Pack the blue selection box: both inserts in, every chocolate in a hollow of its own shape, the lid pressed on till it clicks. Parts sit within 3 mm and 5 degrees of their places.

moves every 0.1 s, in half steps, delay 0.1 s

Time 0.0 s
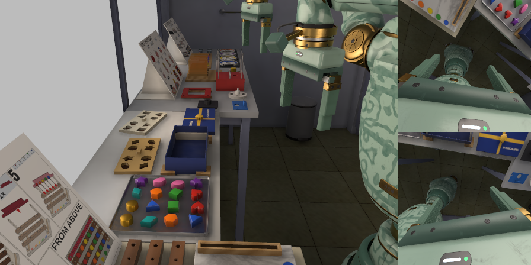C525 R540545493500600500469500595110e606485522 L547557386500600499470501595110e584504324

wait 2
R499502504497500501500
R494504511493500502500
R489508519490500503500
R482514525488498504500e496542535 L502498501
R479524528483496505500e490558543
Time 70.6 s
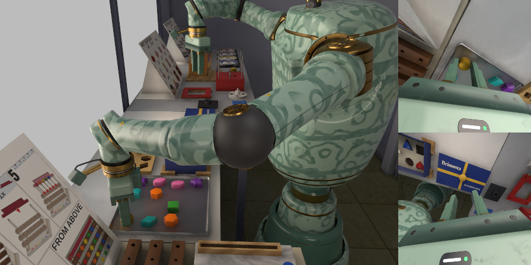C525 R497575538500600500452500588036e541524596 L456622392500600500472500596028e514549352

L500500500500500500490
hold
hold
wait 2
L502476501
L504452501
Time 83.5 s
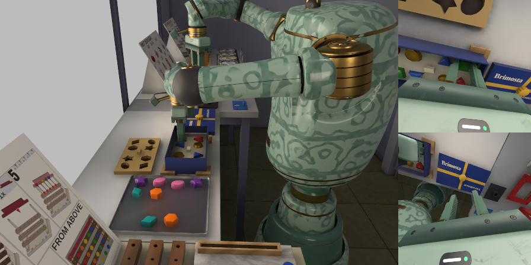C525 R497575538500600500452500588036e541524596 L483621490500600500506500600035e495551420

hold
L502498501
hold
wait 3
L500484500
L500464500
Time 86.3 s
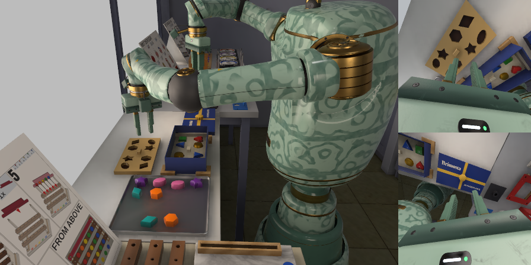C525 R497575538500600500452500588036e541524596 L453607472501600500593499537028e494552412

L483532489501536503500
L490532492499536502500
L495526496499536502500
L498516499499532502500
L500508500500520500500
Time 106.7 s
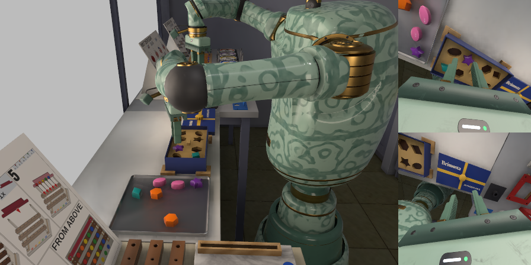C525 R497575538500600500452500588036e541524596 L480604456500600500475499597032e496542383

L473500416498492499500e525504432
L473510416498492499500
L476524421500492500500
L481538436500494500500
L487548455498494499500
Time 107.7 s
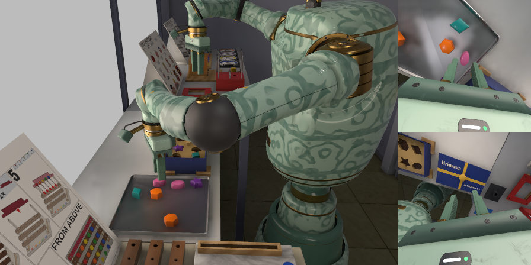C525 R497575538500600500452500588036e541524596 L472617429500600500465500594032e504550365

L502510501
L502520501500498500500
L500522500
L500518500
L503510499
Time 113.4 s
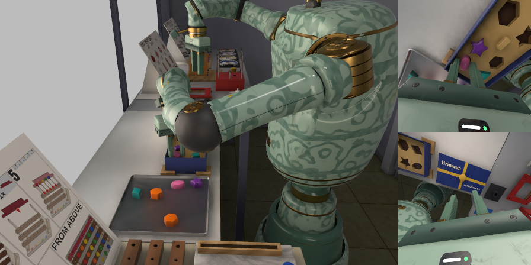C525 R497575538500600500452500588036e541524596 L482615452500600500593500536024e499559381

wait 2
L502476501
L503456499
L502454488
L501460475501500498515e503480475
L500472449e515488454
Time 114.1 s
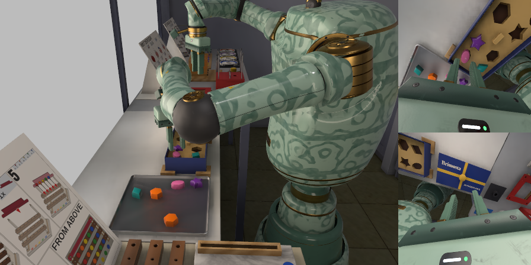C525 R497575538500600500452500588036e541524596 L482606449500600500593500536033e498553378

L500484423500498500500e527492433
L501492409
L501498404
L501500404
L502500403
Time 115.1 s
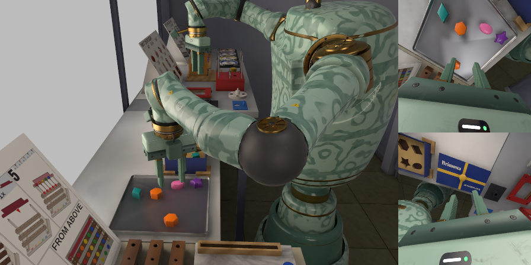C525 R497575538500600500452500588036e541524596 L482607399500600501593500537039e527551342

L501546445
L501544468
L498534487
L499518497
L502506501
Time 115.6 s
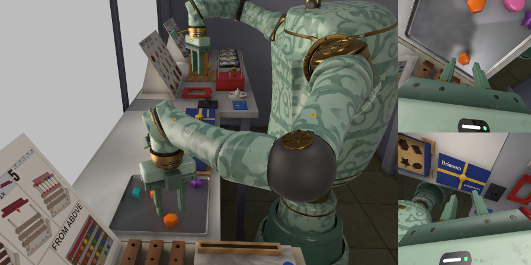C525 R497575538500600500452500588036e541524596 L482617391500600500593500538039e532554339

hold
hold
L500508500
L497518501
L499522502500498500500
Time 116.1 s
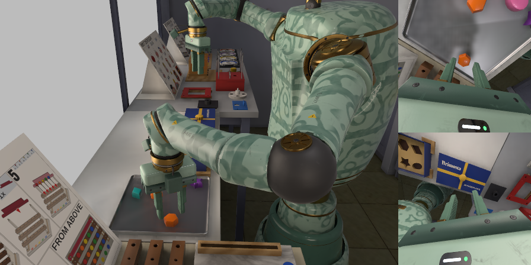C525 R497575538500600500452500588036e541524596 L482619391500600500593500538039e532555339

L500518500
L500510500
hold
hold
L503498499500500500485
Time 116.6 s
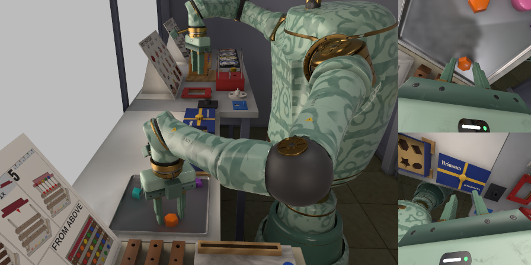C525 R497575538500600500452500588036e541524596 L482622392500600500592500539039e532556340

hold
hold
L500500500
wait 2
L500476500
L501452503
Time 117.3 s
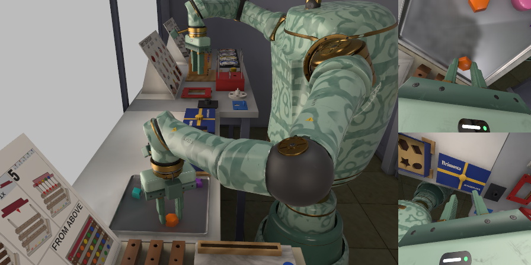C525 R497575538500600500452500588036e541524596 L482620391500600500592500539028e532556339

L505436517500492500500
L508434535500486500500
L512446560500482500500
L517462581501480498500
L520478590501480498500
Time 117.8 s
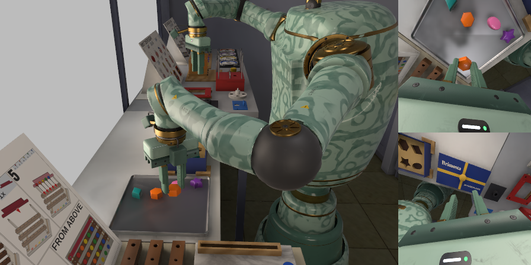C525 R497575538500600500452500588036e541524596 L484605404500600500586500551028e524550343

L520490597500480500500
L520496597500480500500
L520498597502478501500
L520500597503478499500
L521500595503480499500e449500575
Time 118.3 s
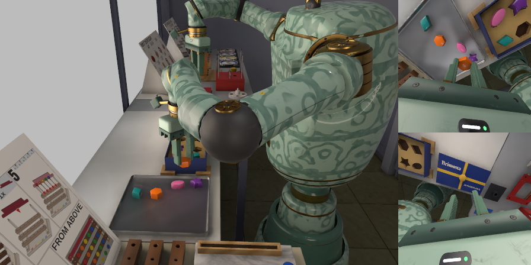C525 R497575538500600500452500588036e541524596 L490604431500600500574500567028e507549360

L521498595502480501500e453500581
L522500597500480500500e456498584
L521504595500480500500
L517510587502482501500
L514516567502484501500
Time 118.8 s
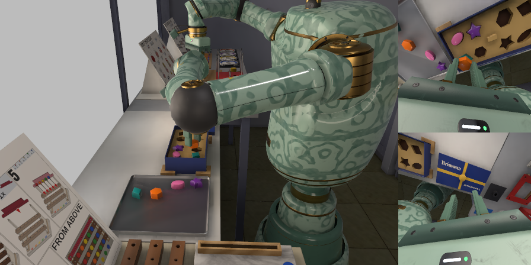C525 R497575538500600500452500588036e541524596 L495605456500600499560501580028e496548384

L511524545502488501500
L504526523
L501520504502498501500
L501512498
hold
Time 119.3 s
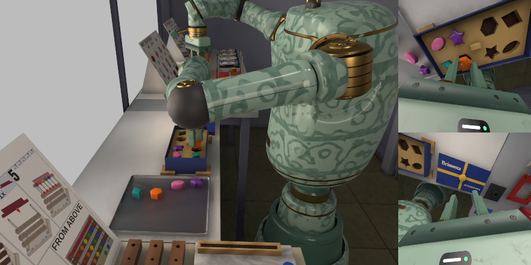C525 R497575538500600500452500588036e541524596 L496610462500600500556500583028e495552390

hold
hold
L502504501
L501508503500502500500
L501508503
L500508500
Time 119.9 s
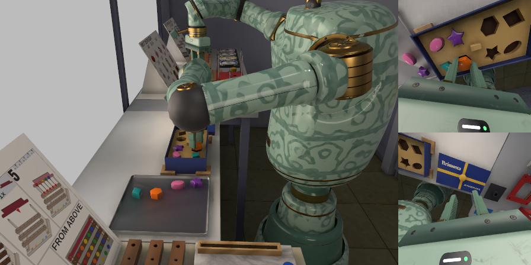C525 R497575538500600500452500588036e541524596 L496612463500600500556500583028e495553390

L501508498
L503508499
L502508501
L500508500500500500510
L500504500500500500503
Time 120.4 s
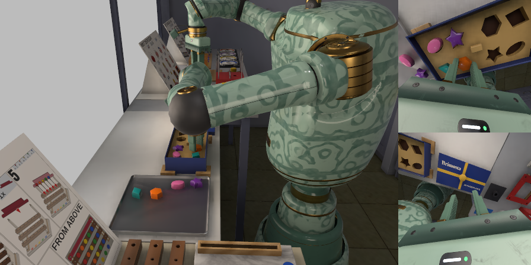C525 R497575538500600500452500588036e541524596 L496614463500600500556500583030e495555390

hold
hold
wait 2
L502478501e498492499
L501458498
L502456490500498500500
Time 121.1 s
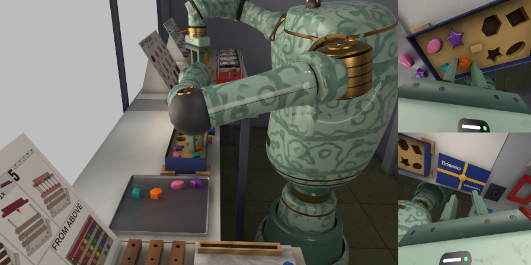C525 R497575538500600500452500588036e541524596 L496611463500600500556500583031e495552390

L502462477500494500512
L501472451500490500500
L501484428500488500500
L501494415501486498500
L503500411499486497500e535502415
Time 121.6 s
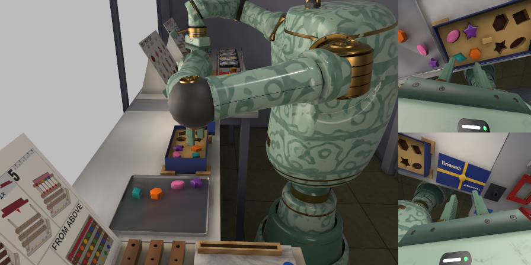C525 R497575538500600500452500588036e541524596 L496604450499600501549500587043e499546375

L502512413498486499500e542512420
L501524417498486499500
L503538433498486499500
L502548454500488500500
L500544477500492500500
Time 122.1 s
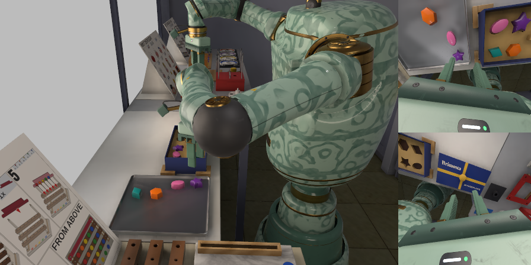C525 R497575538500600500452500588036e541524596 L497610429500600500537500593043e510552357

L500534489497494501500
L501518498
hold
hold
hold
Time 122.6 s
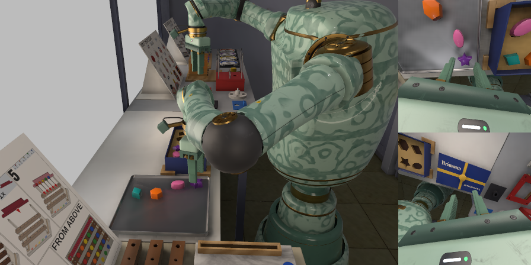C525 R497575538500600500452500588036e541524596 L497617427500600500534500594043e511554357

L501510498
L501520498
L501522498
L500518500
L500510500
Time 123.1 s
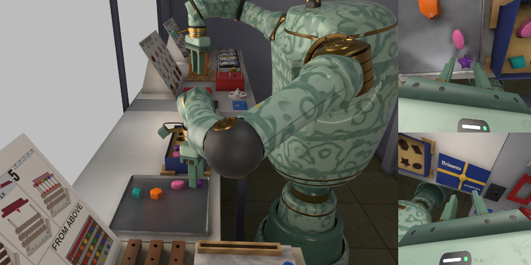C525 R497575538500600500452500588036e541524596 L497621427500600500534500594043e512557357

hold
hold
L500500500500500500486
hold
hold
hold
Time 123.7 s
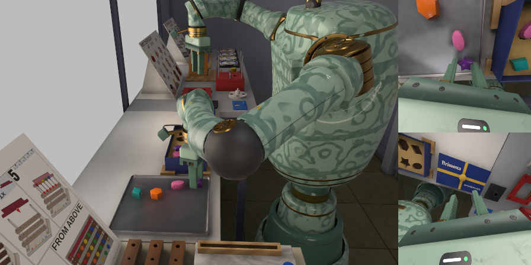C525 R497575538500600500452500588036e541524596 L496622427500600500534500594032e512557357

hold
L502498501502500501496
hold
L501500498500500500500
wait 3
L500476500
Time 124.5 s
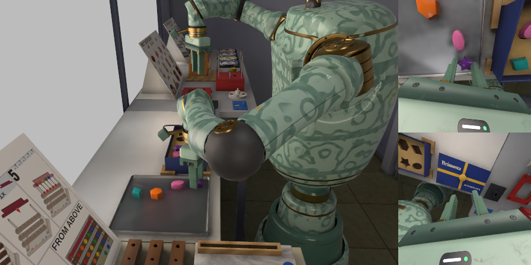C525 R497575538500600500452500588036e541524596 L497622427500600500534500594032e512557356

L501452503500498500500
L502436518500488500500
L502432535500480500500
L503444563501474498500
L503462586501472498500
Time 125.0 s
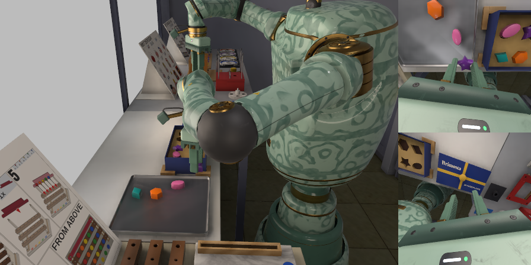C525 R497575538500600500452500588036e541524596 L497607432499600500523500597032e505547363

L503478597500472500500e449482592
L502490599500472500500
L504496599502472501500
L504500599502472501500
L502504599502472501500e482500596
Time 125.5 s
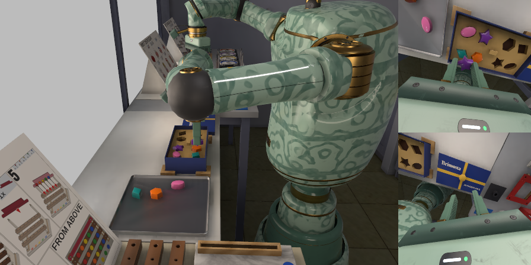C525 R497575538500600500452500588036e541524596 L497604459500600499496501600032e494542390

L502510592502474501500
L502518571502478501500
L502524548504484501500
L500526523504492501500
L500522506
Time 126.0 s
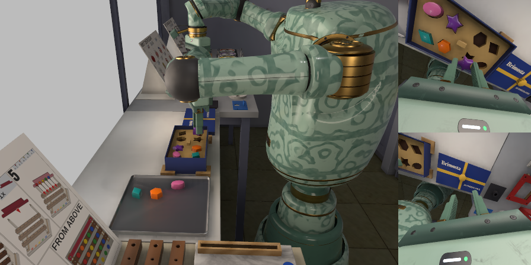C525 R497575538500600500452500588036e541524596 L497608478500600500476500597032e492544407

L501512498
L501504498500500500500
hold
hold
L502506501
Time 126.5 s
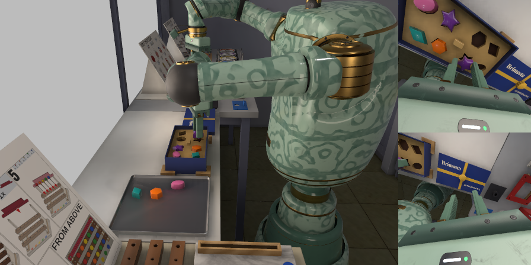C525 R497575538500600500452500588036e541524596 L497610479500600500475500597032e493546407

L502512501
L502510501
L502508501
L502508501
L500508500
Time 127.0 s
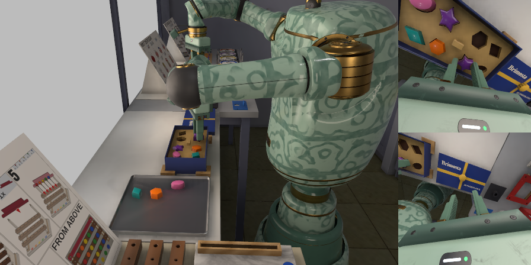C525 R497575538500600500452500588036e541524596 L498613479500600500476500597032e493548407

L500508500
L500508500500498500510
L500504500500498500503
L503500499500500500500
hold
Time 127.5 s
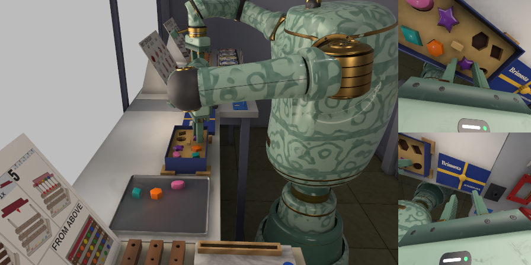C525 R497575538500600500452500588036e541524596 L497615479500600500475500597035e493549407

hold
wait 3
L500478500
L499456497
L496452488500504500500e497474484
L489460472500510500504
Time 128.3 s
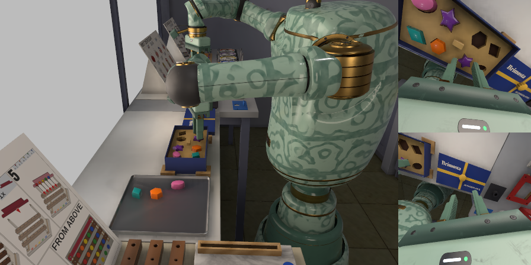C525 R497575538500600500452500588036e541524596 L497609478500600500475500597035e492544406

L478474445500514500500
L467484422500516500500
L461494409500518500500
L457498401498520499500e520512405
L459500402498520499500e526516412
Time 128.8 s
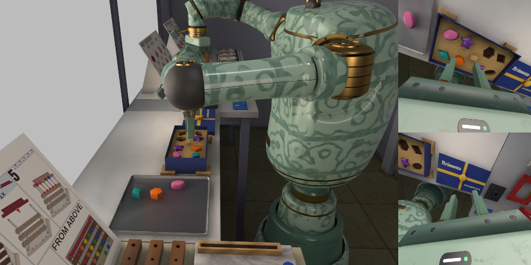C525 R497575538500600500452500588036e541524596 L489604459500600501490499600039e495544384

L459502402498520499500
L459502402497520501500
L458502399499520502500
L459508404500520500500
L461518409498518499500
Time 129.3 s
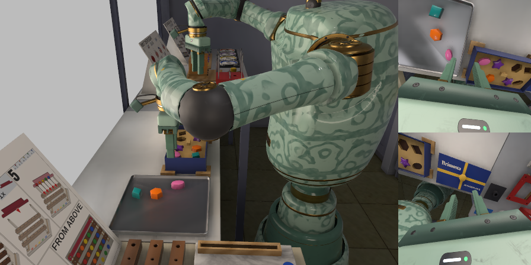C525 R497575538500600500452500588036e541524596 L478604432500600501510499600039e506547363

L469536423498518499500
L475548440499516502500
L485546467499512502500
L494538487497508501500
L499520497
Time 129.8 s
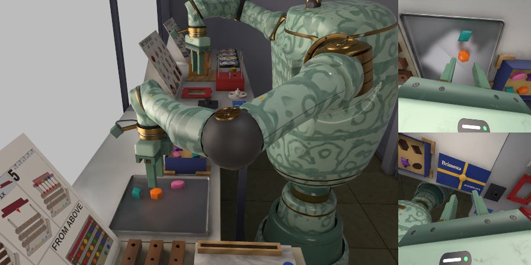C525 R497575538500600500452500588036e541524596 L471615416500600500524500597039e511554356

hold
hold
L502510501
L501520503502498501500
L501522503
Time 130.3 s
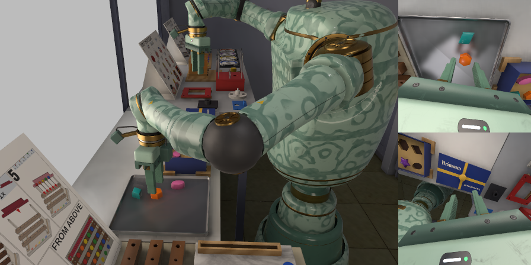C525 R497575538500600500452500588036e541524596 L471618416500600500525500597039e512555357

L502518501
L500510500
hold
hold
L502498501500500500486
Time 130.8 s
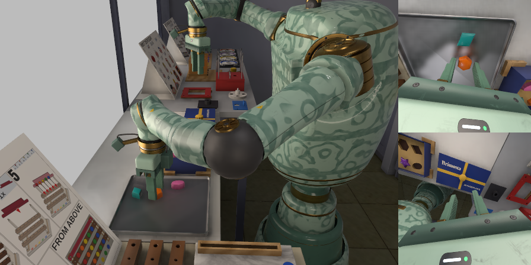C525 R497575538500600500452500588036e541524596 L471622416499600500524500597039e512557357

hold
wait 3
L500500500500500500496
hold
hold
L503476499
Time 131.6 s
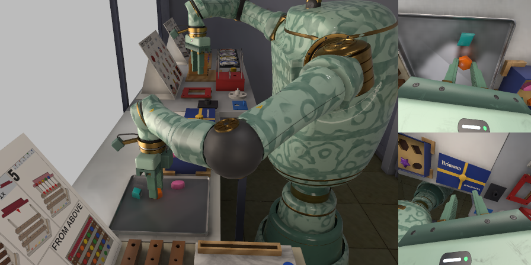C525 R497575538500600500452500588036e541524596 L471622416500600500524500597028e512557357

L501452503500502500500
L505436517500506500500
L508430535500510500500
L513442562499512497500
L519462588499514497500e457486559
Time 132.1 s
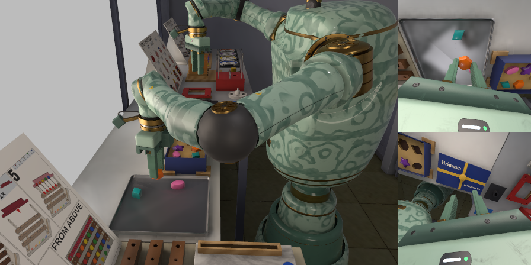C525 R497575538500600500452500588036e541524596 L472606424500600500531500595028e507548360

L520480597500514500500
L520490601500514500500
L520496601500514500500
L521498599502514501500
L522500602502514501500
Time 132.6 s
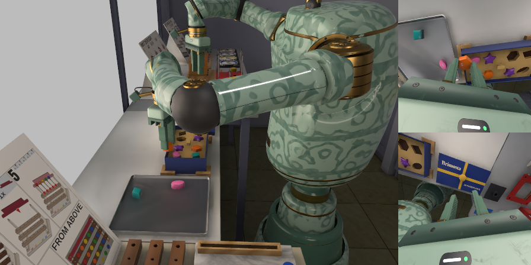C525 R497575538500600500452500588036e541524596 L478603452500600499543500590028e496547382

L522502602502514501500e480508589
L522504597502514501500e488516590
L520508590502512501500
L516518572502510501500
L510526548502508501500
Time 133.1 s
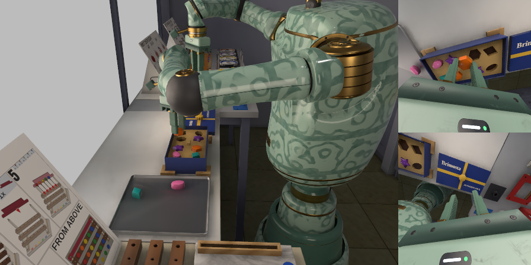C525 R497575538500600500452500588036e541524596 L483606477500600500554500584028e493550405

L504526523
L500522506
L500510500
L501502498
L501500498
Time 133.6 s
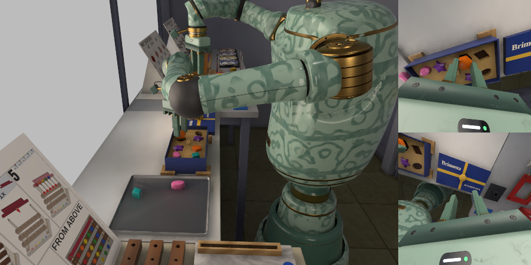C525 R497575538500600500452500588036e541524596 L483610480500600501555499583028e494553408

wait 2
L502504501500502500500
L502510501
L502510501
L500508500
L501508498
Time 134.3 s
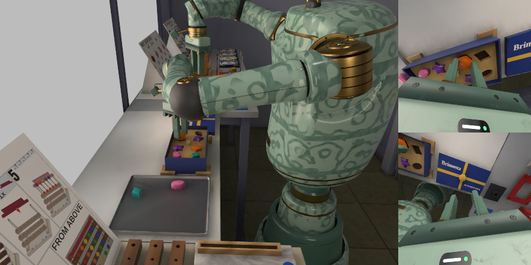C525 R497575538500600500452500588036e541524596 L483612480500600500556499583028e494555408

L501508498
L500508500
L502508501500500500510
L503506499500500500503
hold
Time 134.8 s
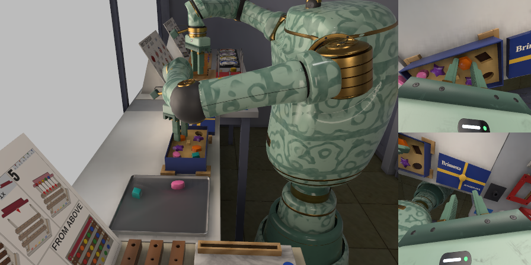C525 R497575538500600500452500588036e541524596 L483615480500600501556499583028e494556408

hold
L500500500
hold
hold
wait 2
L500478500
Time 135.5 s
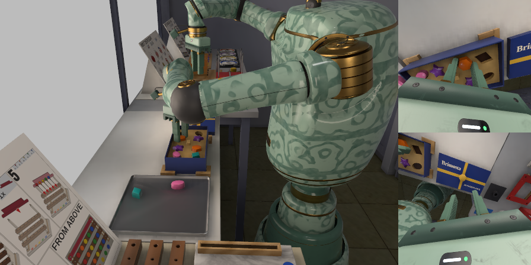C525 R497575538500600500452500588036e541524596 L483615480500600501556499583031e494556408

L501456498499498502500
L503454486500492500500
L502460471500486500500
L500472442500478500500
L501484417500474500500
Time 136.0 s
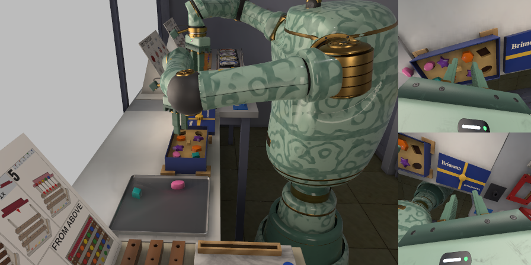C525 R497575538500600500452500588036e541524596 L483605475499600500549500587031e493548401

L502494403501470498500e510494408
L501498398499468497500e518498404
L500502396498468499500
L500502396498468499500
L500510396499466497500
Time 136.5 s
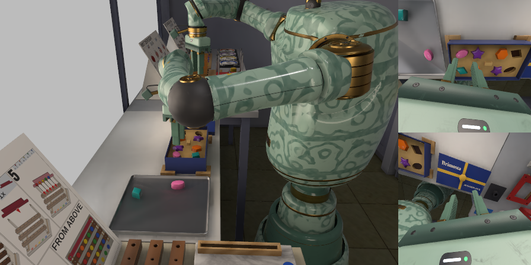C525 R497575538500600500452500588036e541524596 L483604448499600501522500598031e499546374

L500522402501468498500
L501538415498470499500
L500548436498474499500
L500546464498480499500
L501536485500488500500
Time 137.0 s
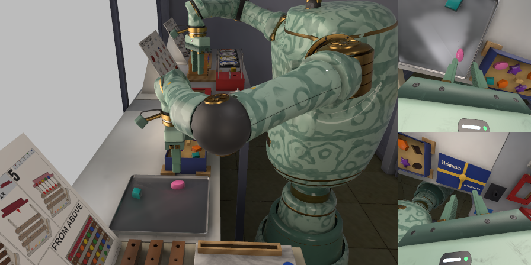C525 R497575538500600500452500588036e541524596 L484613426500600500494500600031e509550359

L499520496499494502500
hold
hold
hold
L502510501500498500500
